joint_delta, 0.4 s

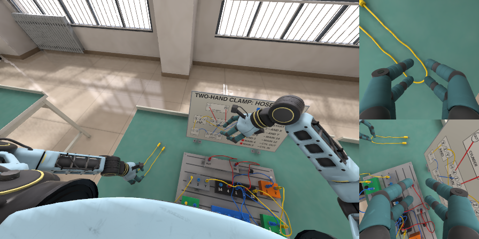R joints 30 50 -31 124 73 -88 70, 423 -140 333, 14 42 -90, 95 -32 0, 21, tips 19 -19 131, 19 19 131, -19 19 131, -19 -19 131. L joints 38 75 -106 116 31 -28 95, 233 268 47, 12 -25 -96, -91 -41 0, 19, tips 19 18 131, 19 -17 131, -19 -18 131, -19 18 131. Torso joints 901. Base. Camera 124 14 780, 58 11 -81, 18 -98 0

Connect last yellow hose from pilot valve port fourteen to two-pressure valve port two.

R529376474528477562560494t500503500i500497500m500496500r500504500 L700405427502727322072502t500501500i500498500m500498500r500502500 B500500500
